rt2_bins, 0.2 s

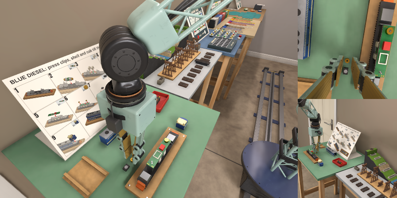R 800 -684 42, -1 0 -100, 0 100 0, 24. Camera 1024 -483 505, -66 -42 -62, -54 84 1

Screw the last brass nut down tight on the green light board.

0 128 128 122 128 128 128 221
